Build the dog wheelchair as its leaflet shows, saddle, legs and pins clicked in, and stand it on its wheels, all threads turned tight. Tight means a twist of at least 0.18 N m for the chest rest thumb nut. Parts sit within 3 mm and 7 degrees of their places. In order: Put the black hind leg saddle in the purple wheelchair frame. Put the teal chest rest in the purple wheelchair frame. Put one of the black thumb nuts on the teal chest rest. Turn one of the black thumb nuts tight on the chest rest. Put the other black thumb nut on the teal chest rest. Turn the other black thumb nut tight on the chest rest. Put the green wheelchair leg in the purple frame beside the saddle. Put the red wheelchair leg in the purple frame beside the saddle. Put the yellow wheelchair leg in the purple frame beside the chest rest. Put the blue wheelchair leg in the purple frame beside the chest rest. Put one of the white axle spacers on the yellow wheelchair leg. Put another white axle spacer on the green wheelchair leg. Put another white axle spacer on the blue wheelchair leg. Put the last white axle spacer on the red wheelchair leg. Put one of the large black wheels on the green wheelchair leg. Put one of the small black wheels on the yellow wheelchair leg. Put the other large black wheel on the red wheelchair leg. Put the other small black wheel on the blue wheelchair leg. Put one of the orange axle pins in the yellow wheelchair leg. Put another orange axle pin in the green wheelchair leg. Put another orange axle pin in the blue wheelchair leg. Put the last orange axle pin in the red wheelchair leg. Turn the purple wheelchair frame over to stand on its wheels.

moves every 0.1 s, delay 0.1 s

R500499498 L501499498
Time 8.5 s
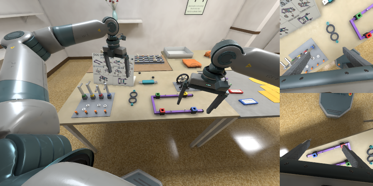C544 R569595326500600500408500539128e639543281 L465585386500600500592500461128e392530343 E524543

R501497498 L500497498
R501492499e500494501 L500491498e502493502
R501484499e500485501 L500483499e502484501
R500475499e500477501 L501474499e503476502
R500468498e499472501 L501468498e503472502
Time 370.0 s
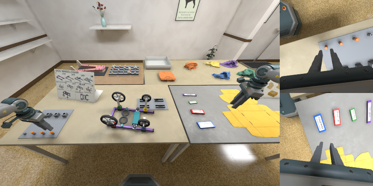C544 R664628357500600500535500594027e663545273 L339662324500600500401500510030e338562245 E500543

hold
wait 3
L501499500
L502499500
hold
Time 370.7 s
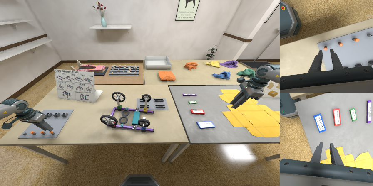C544 R664628357500600500535500594027e663545273 L338663324500600500401500510030e338563245 E500543

hold
hold
L501511499
L501522499499501500500
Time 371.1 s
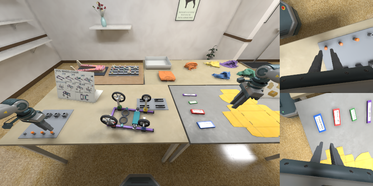C544 R664628357500600500535500594027e663545273 L339663324500600500401500510030e338563246 E500543

L501527499
L500523499
L500513499
L500506498
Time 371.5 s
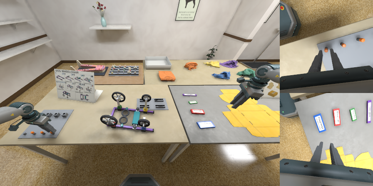C544 R664628357500600500535500594027e663545273 L339671324500600499401500511030e339566248 E500543

hold
hold
hold
hold
L500499500501500500470
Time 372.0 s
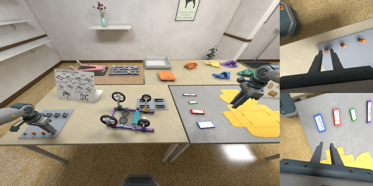C544 R664628357500600500535500594027e663545273 L339672324500600499401500511030e339566249 E500543

hold
hold
hold
L500495499
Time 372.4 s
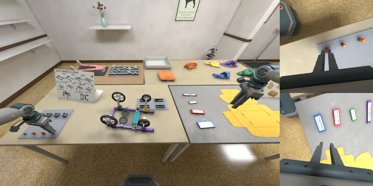C544 R664628357500600500535500594027e663545273 L339672324500600500401500511013e339566248 E500543

L500487499
L502474500
L505462502
L515454508
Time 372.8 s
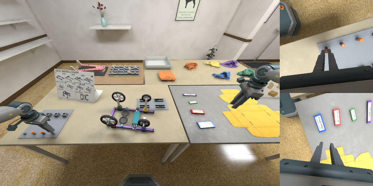C544 R664628357500600500535500594027e663545273 L339667325499600500401499511013e338565247 E500543

L526451515
L538450522e503497518
L547451528499500499500e505499527
L552451531e508501536
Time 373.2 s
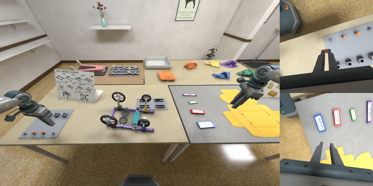C544 R664628357500600500535500594027e663545273 L350649332500600500401500511013e338562250 E500543

L555452533e510501541
L556451533e512501543
L556452533
L556452533
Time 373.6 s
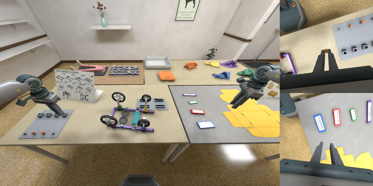C544 R664628357500600500535500594027e663545273 L366635342500600500401500511013e340562259 E500543

L557453533
L558458534
L559464535
L561473537
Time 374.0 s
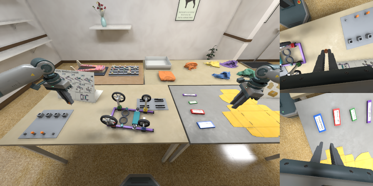C544 R664628357500600500535500594027e663545273 L385620354500600499401500511013e346562276 E500543

L564481538
L566489539
L568494540e548498557
L568498541
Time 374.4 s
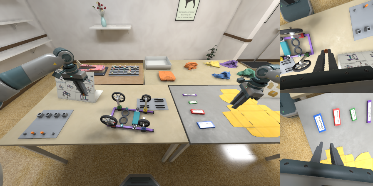C544 R664628357500600500535500594027e663545272 L407614368500600499401500511013e358561296 E500543

L569498541
L568500541
L568500541
L565503539501500500500
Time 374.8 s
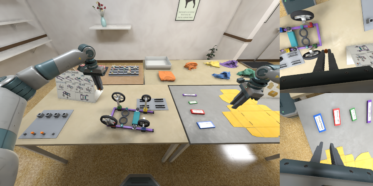C544 R663629357500600500535500594027e663545272 L430614383500600498401500511013e376561314 E500543

L560509536
L550519529
L538530522
L525540513501500500500
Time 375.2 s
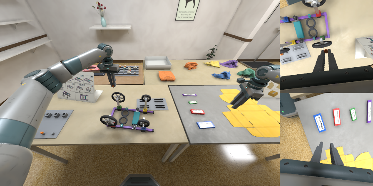C544 R663629356500600500535500594027e663545272 L449618395500600498401500511013e397561327 E500543

L512547505
L504546499
L499538496
L499524496
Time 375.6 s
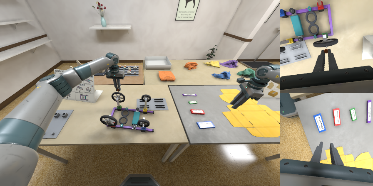C544 R663628356500600500535500594027e663545272 L455633397500600498401500511013e404568330 E500543

L499512497
L499504498
hold
hold
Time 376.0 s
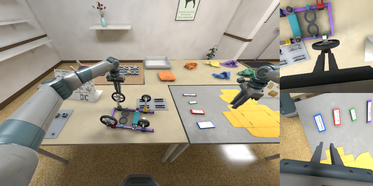C544 R663629356500600500535500594027e663545272 L455638397500600499401500511013e403572329 E500543

hold
hold
L498499499
hold
L498499498
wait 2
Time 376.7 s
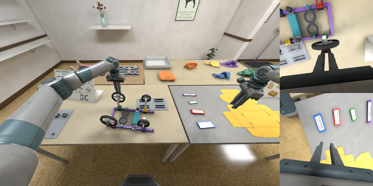C544 R663628356500600500535500594027e663545272 L454638397500600499401500511013e403572329 E500543

hold
L499499497
L499500496
L499502496
L499504497
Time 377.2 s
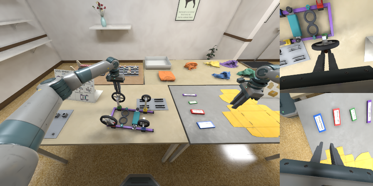C544 R663629356500600500535500594027e663545272 L454638396500600499401500511013e403572329 E500543

L499506498
L499508499
hold
hold
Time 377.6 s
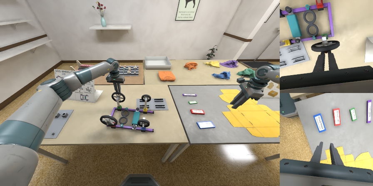C544 R663628356500600500535500594027e663545272 L454640396500600499401500511013e402573328 E500543

hold
hold
L499505498
L499510498
L499514498
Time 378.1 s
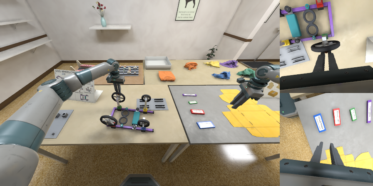C544 R663629356500600500535500594027e663545272 L454641396500600499401500511013e402573328 E500543

L499514499
L499511498
hold
hold
